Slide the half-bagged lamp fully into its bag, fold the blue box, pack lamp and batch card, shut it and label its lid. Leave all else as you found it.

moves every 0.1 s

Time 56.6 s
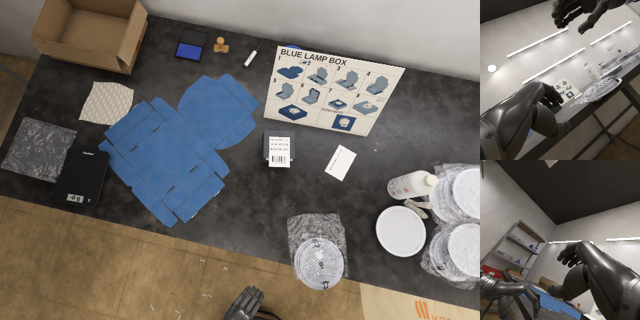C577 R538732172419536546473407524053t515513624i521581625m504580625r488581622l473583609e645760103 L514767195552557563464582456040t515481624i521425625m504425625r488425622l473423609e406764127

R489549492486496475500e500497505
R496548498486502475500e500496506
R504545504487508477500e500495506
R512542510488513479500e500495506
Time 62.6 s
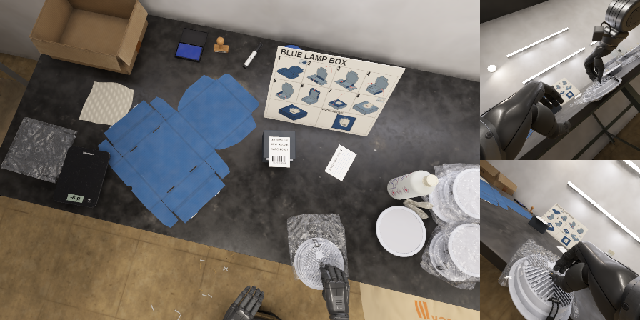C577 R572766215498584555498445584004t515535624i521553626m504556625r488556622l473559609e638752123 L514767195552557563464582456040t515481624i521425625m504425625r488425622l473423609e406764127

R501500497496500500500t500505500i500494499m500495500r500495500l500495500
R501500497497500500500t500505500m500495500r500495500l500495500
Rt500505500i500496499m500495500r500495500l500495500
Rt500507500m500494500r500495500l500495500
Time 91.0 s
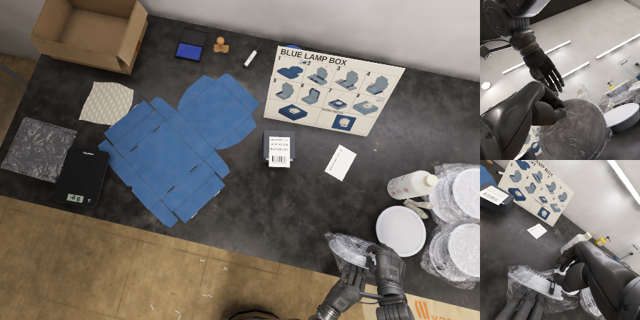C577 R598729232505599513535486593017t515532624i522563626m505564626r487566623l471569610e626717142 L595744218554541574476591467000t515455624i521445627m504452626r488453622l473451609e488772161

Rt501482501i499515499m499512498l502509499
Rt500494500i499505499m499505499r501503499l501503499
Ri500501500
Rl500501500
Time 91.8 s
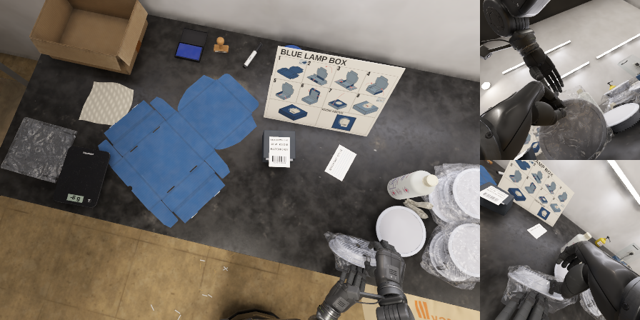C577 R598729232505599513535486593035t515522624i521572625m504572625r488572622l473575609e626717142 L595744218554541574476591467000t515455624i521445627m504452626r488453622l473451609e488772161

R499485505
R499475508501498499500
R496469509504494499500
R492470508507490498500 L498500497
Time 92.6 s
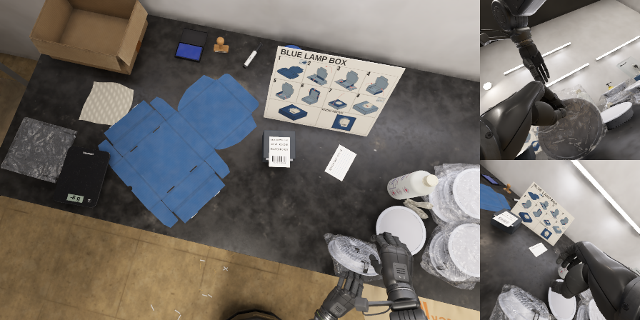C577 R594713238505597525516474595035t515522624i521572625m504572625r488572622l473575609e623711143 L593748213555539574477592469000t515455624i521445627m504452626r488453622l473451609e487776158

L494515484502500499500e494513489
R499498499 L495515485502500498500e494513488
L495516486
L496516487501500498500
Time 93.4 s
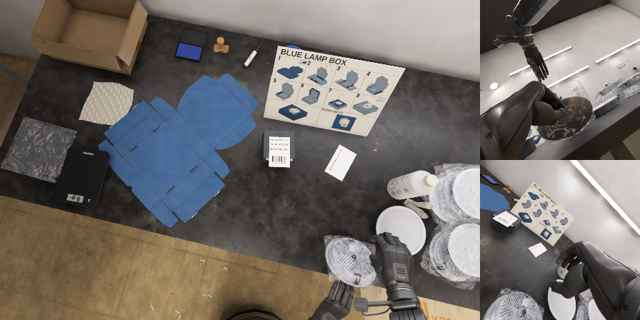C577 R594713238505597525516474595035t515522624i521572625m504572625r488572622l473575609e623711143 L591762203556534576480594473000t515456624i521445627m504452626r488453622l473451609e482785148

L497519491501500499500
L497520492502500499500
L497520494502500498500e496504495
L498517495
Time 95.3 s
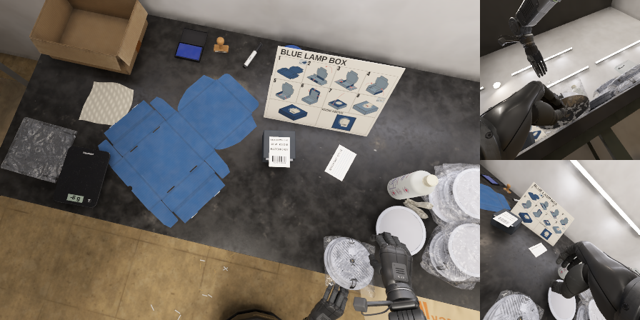C577 R593713238505597525516474595035t515522624i521572625m504572625r488572622l473575609e623711143 L590772200557531577482595475000t517455624i520444627m505452626r488453622l473451609e480789144

L499509500502500499500
L499512500502500499500
L499512500502500499500
L500512500502500498500
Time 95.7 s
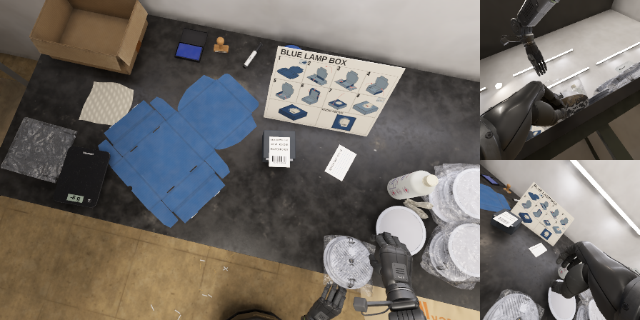C577 R593713238505597525516474595035t515522624i521572625m504572625r488572622l473575609e623711143 L590777200557528577483596478000t517455624i520444627m505452626r488453622l473451609e480789144

L500512500502500498500
L500511501
L499512501501500499500
L499512501
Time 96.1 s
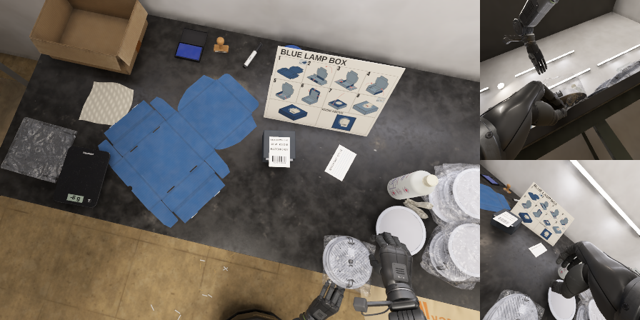C577 R593713238505597525516474595035t515522624i521572625m504572625r488572622l473575609e623711143 L590782201557525578486597480000t517455624i520444627m505452626r488453622l473451609e481789144

L499512501
L499508501500501500500
L499503500
R499499500 L499500500500500500500
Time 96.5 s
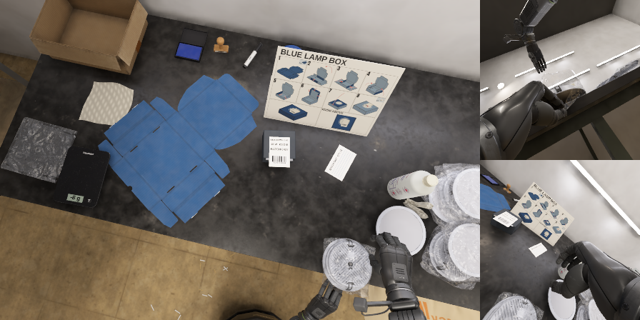C577 R593713238505597525516474595035t515522624i521572625m504572625r488572622l473575609e623711143 L590785201558524578486597481000t517455624i520444627m505452626r488453622l473451609e482789144

hold
hold
hold
R500503496501499500500 L499501500t501475488i499519492m499508495r500498500l499498500
R501507493502499500500 L499503499t500491495i500507496m499497499r499490501l498492501
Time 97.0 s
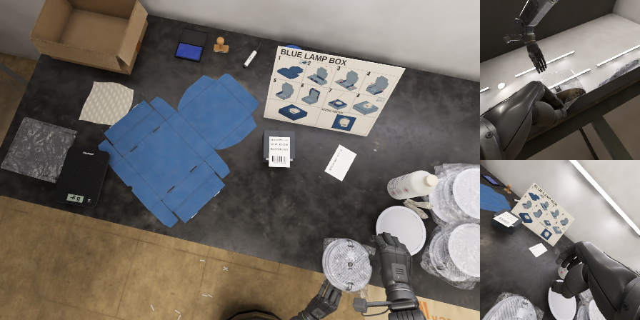C577 R594714237505596526515473595035t515522624i521572625m504572625r488572622l473575609e624712143 L590785201558524578486597481000t515455624i517444627m504452626r488452622l472450609e482789144

R503509491502498500500e514509491 L499505498t499510499i502495498m499487499r500486500l499485501
R503509490502498500500 L497505496t500518501i503489500m499483500r500484500l500483500
R503509490502498500500 L490503484t498520501i502490499m500485499r501491499l501490499
R502509490502499500500 L482500471t499513501m501489500r500493499l501494499
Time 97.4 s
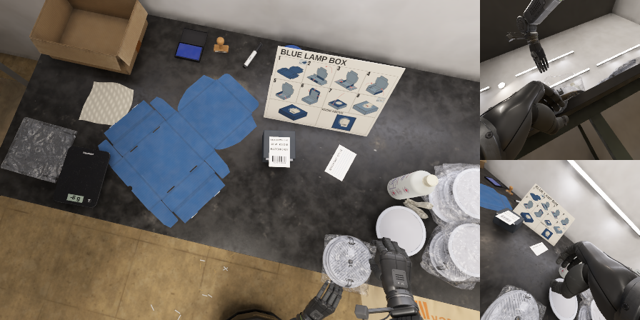C577 R595718234504596529513471595035t515522624i521572625m504572625r488572622l473575609e629716140 L588787197558524578486597481022t515472625i521434626m503435625r488436622l472434609e480790142

R502508490502499500500 L476496464498500501500t500504500i501499499m501492499
R502508490502498499500 L473491467497500502500m500499500l500498500
R503510491502498499500 L471483476493500505500t500499500m500502500e468508486
R503510492502498500500 L470475485490500507500t500499500e469504490
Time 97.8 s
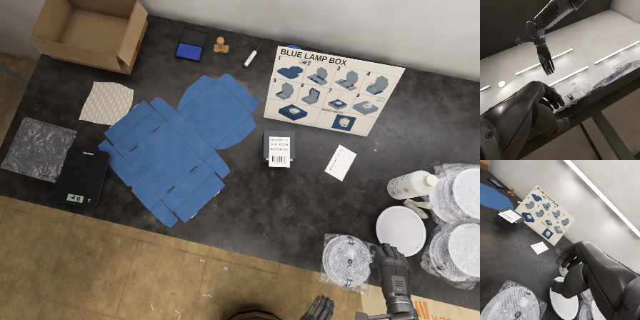C577 R597722230504595532511468594035t515522624i521572625m504572625r488572622l473575609e634720136 L578784186556532576481595474025t515473624i521434625m504432625r488433621l472432609e468794135

R503510491502499500500 L469468491488500509500e472500496
R502509491503499500500 L469466495488500509500e477495504
R502509491503499499500 L470466503487499510500e482489517
R503509491502498499500 L472467512487498510500e487483528
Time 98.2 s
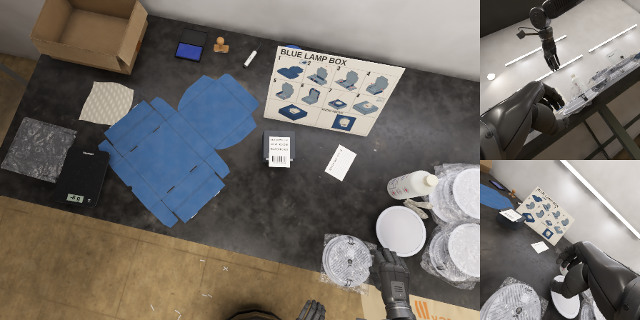C577 R598726227504593536509464593035t515522624i521572625m504572625r488572622l473575609e638724132 L566772185550552569470586458024t515473624i521434625m504433625r488433621l472432609e459793136

R503509491502498500500 L474469519487498510500
R503509491502498500500 L475470521487498509500
R501505494 L475469522486498509500
L475469521486498509500e496468537
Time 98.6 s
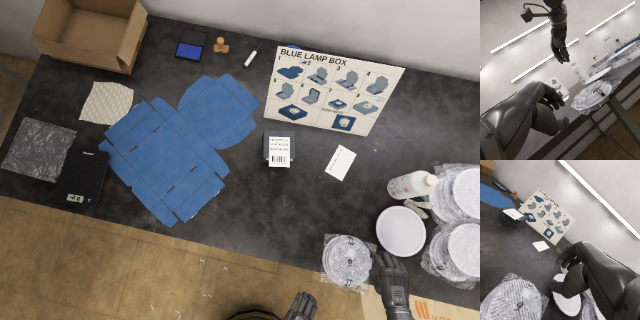C577 R599729225503593537507462592035t515522624i521572625m504572625r488572622l473575609e641727128 L557762192542567561463574444024t515473624i521434625m504433625r488433621l472432609e456784150

R499498499 L474469521487498510500
L474470522487498510500
L475470522487499509500
L477471520487499508500
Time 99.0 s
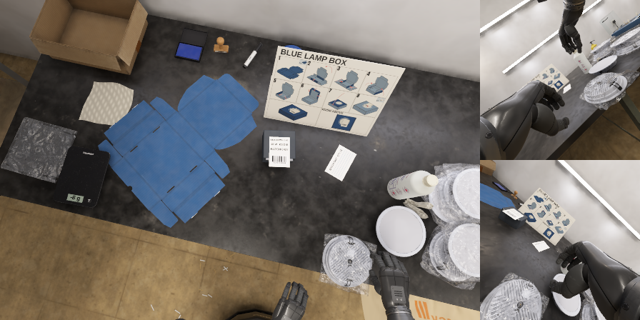C577 R599729225503593537507462592035t515522624i521572625m504572625r488572622l473575609e641727128 L545749201530583547455556430024t515473624i521434625m504433625r488433621l472432609e454770163

L485481512491499506500
L493492504
hold
hold
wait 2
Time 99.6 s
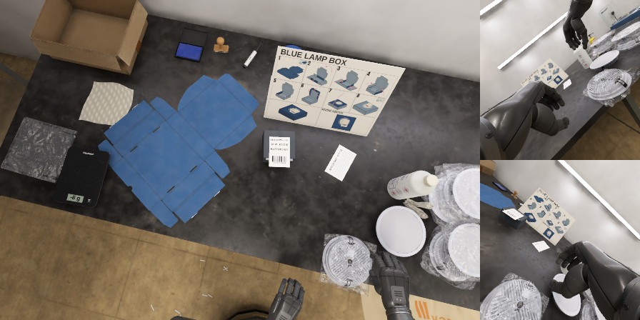C577 R599729225503593537507462592035t515522624i521572625m504572625r488572622l473575609e641727128 L542747203527587542453550427024t515473624i521434625m504433625r488433621l472432609e454764167

hold
R500499500
L500500499
hold
hold
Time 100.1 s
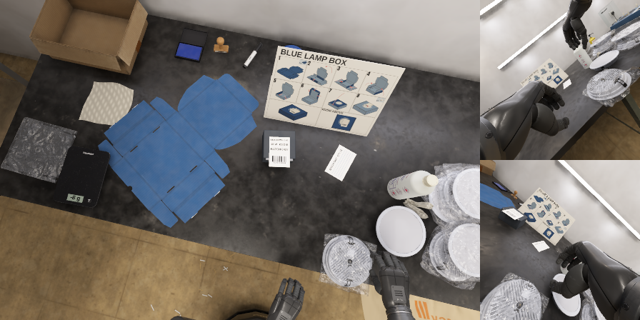C577 R599729225503593537507462592035t515522624i521572625m504572625r488572622l473575609e641727128 L542747203527587542453550427024t515473624i521434625m504433625r488433621l472432609e454764167

hold
hold
B503504500
B507511500
B513521500
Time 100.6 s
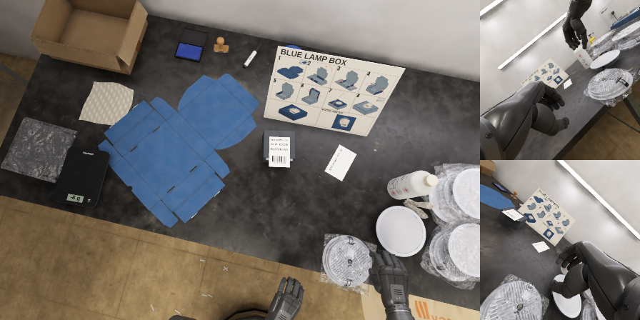C577 R599729226503593538507462592035t515522624i521572625m504572625r488572622l473575609e640727130 L542746204526587542453550427024t515473624i521434625m504433625r488433621l472432609e453764168

B519529500
B525537500
B529543499
B532549499
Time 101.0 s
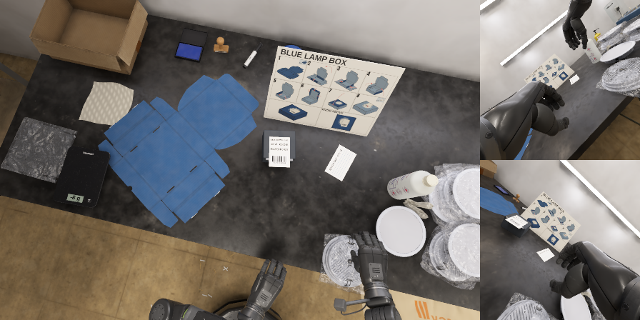C577 R585729241503593537507463592035t515522624i521572625m504572625r488572622l473575609e628727142 L527747219527587542453550427024t515473624i521434625m504433625r488433621l472432609e441764180

B535554499
B538558500
B540560500
B540561500
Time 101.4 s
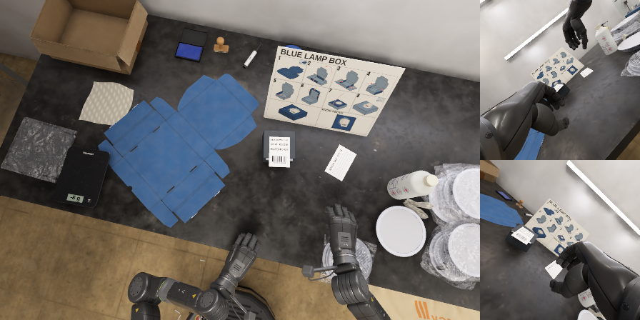C577 R565729261503593538507462592035t515522624i521572625m504572625r488572622l473575609e609727162 L508746239527587542453550427024t515473624i521434625m504433625r488433621l472432609e422764201

B540561500
B539560501
B537558500
B535553499
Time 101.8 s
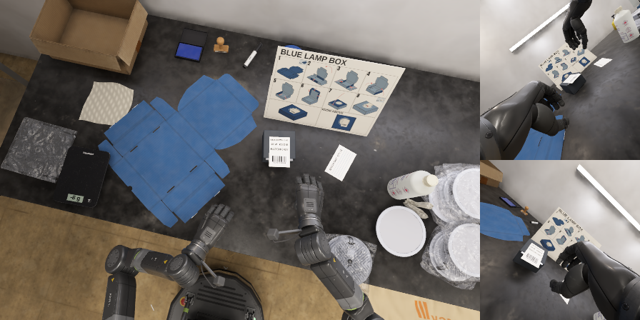C577 R544730284504593537507463593035t515522624i521572625m504572625r488572622l473575609e588727183 L487748262527587541453549427024t515473624i521434625m504433625r488433621l472432609e401764222

L504496494501500500500 B531547499
B527540499
B522533500
B518526500
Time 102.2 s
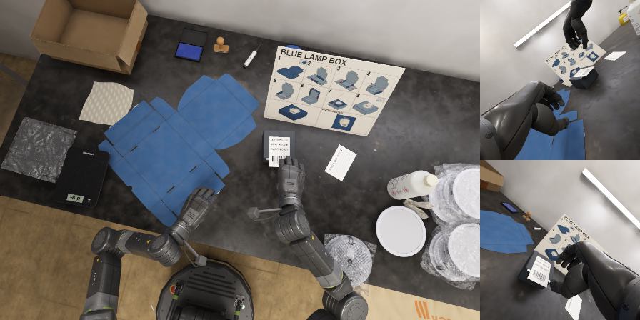C577 R532729297503593537507463592035t515522624i521572625m504572625r488572622l473575609e575727197 L475747275527587542453550427024t515473624i521434625m504433625r488433621l472432609e388764237

B513519499
L496497496 B507511498
hold
hold
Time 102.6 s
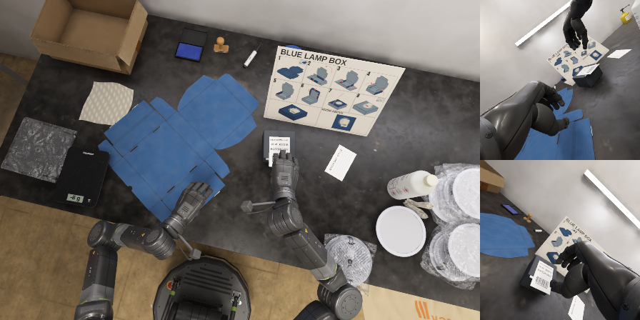C577 R529729299503593538508462592035t515522624i521572625m504572625r488572622l473575609e571726202 L472746278527586542453550427024t515473624i521434625m504433625r488433621l472432609e383764242

B500500501
B502502501
B503503500
B503504500
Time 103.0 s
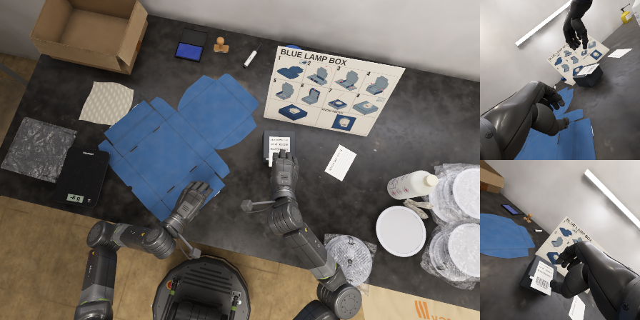C577 R528729300503593537508463592035t515522624i521572625m504572625r488572622l473575609e570726203 L471747279527587542453550427024t515473624i521434625m504433625r488433621l472432609e382764242

B503505500
B504506501
B505507500
B505507500
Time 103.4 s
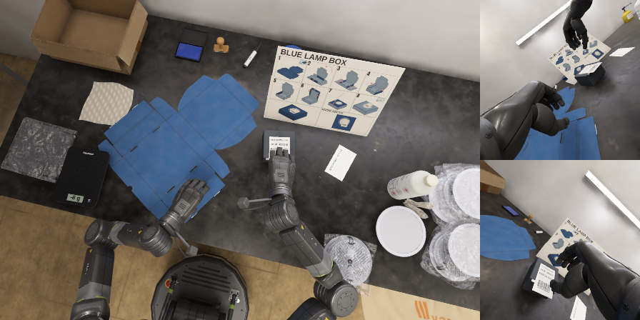C577 R526729302503593538508462592035t515522624i521572625m504572625r488572622l473575609e568726205 L469746280527587542453550427024t515473624i521434625m504433625r488433621l472432609e380764244

B506508499
B506508499
B507509499
B507509500
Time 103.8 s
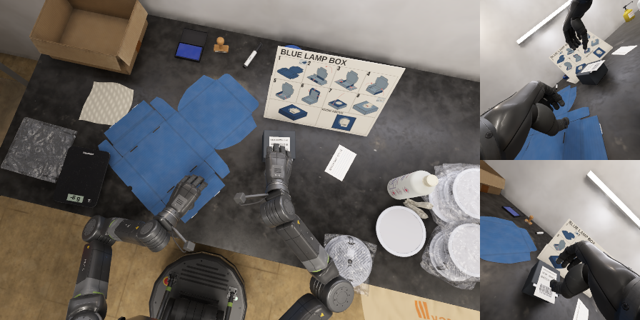C577 R524729305503593537508463592035t515522624i521572625m504572625r488572622l473575609e565727208 L467747284527587542453550427024t515473624i521434625m504433625r488433621l472432609e378764247

B507510500
B507510499
B507510500
B507511502
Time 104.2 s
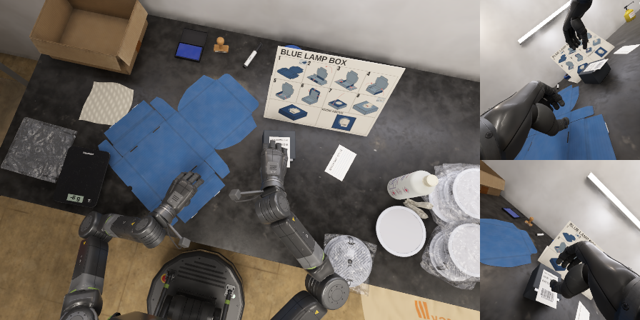C577 R521728307504593538508462592035t515522624i521572625m504572625r488572622l473575609e562727210 L463746286527586542453550428024t515473624i521434625m504433625r488433621l472432609e375764251

B507511503
B507510503
B507509502
B507508501
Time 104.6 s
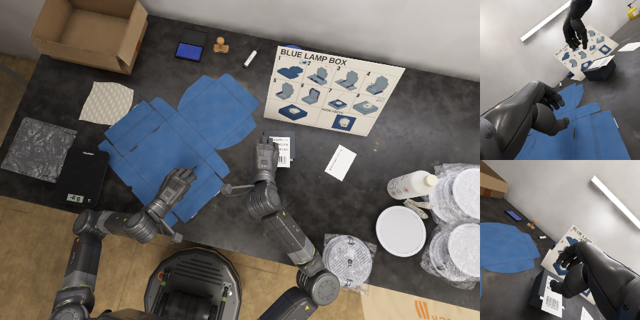C577 R515728311504593538507462592035t515522624i521572625m504572625r488572622l473575609e558727215 L458746290527586542454551427024t515473624i521434625m504433625r488433621l472432609e372764254

B506507499
B504506498
B503505498
B503505499
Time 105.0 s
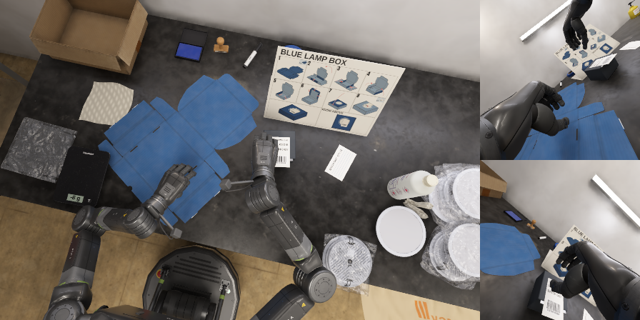C577 R514728314504593538508462592035t515522624i521572625m504572625r488572622l473575609e557728216 L457746292527586542453550427024t515473624i521434625m504433625r488433621l472432609e372764257

B503505500
B502505500
B502504499
hold
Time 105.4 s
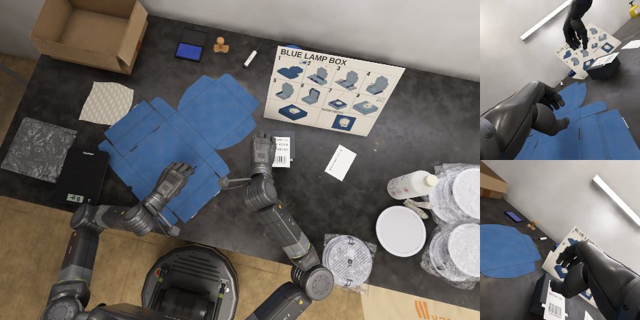C577 R513728315503593538508462592035t515522624i521572625m504572625r488572622l473575609e555728218 L455746294527586542453550427024t515473624i521434625m504433625r488433621l472432609e370764259

B501501500
hold
hold
R501501501 B500501499
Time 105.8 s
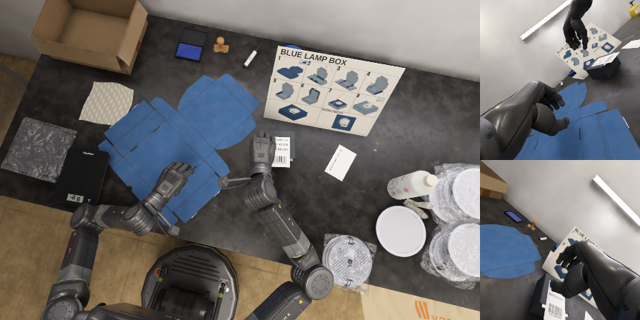C577 R513729316503593538508462592035t515522624i521572625m504572625r488572622l473575609e555728218 L455746294527586542453550427024t515473624i521434625m504433625r488433621l472432609e370764259

B501502499
hold
B502502501
B502503500
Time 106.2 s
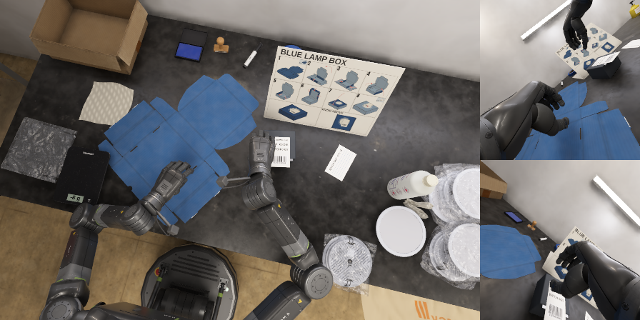C577 R512728316503593538508462592035t515522624i521572625m504572625r488572622l473575609e554728219 L455746295527586542453550427024t515473624i521434625m504433625r488433621l472432609e369764260

B503504500
B503504500
B503504500
B502504500
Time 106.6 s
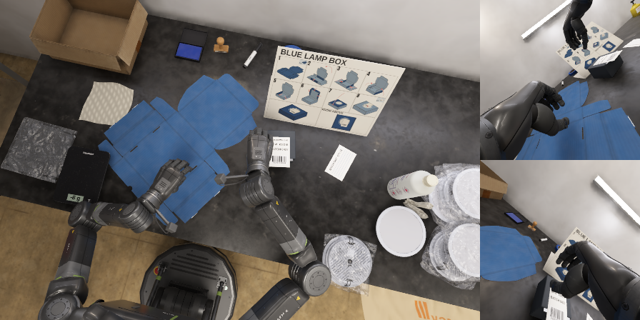C577 R511729318503593538508462592035t515522624i521572625m504572625r488572622l473575609e553727221 L453746296527586542453550427024t515473624i521434625m504433625r488433621l472432609e367764261

B503504500
B503504500
B503504499
B503504499
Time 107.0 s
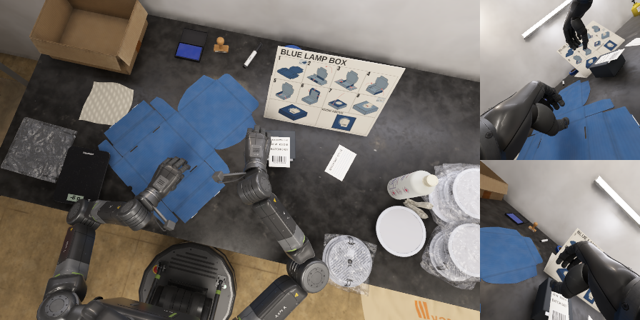C577 R509729319503593538508462592035t515522624i521572625m504572625r488572622l473575609e551727222 L452746298527586542453550427024t515473624i521434625m504433625r488433621l472432609e365764262

B503504499
B503503499
B502503499
B502503499
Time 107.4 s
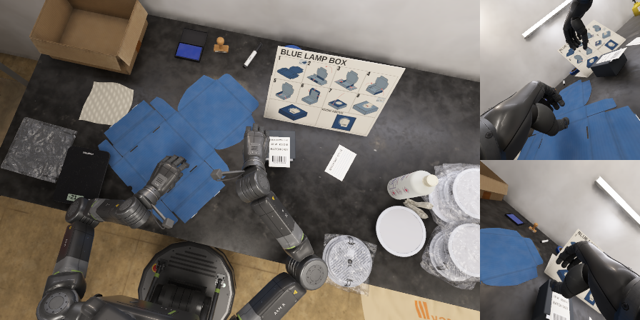C577 R508729321503593538508462592035t515522624i521572625m504572625r488572622l473575609e550727224 L451746300527586542453550427024t515473624i521434625m504433625r488433621l472432609e364764264

B501503499
B500500500
L500501501
hold
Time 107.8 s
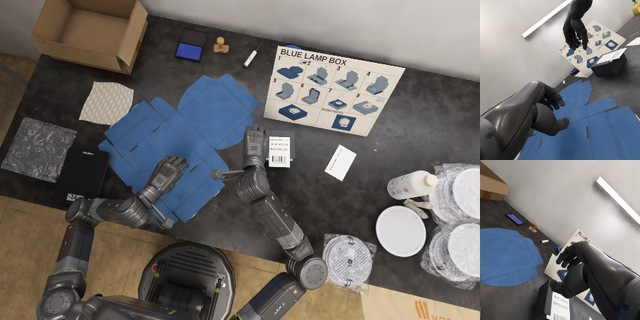C577 R508729321503593538508462592035t515522624i521572625m504572625r488572622l473575609e549727224 L451746300527586542453550427024t515473624i521434625m504433625r488433621l472432609e363764264

hold
hold
hold
hold
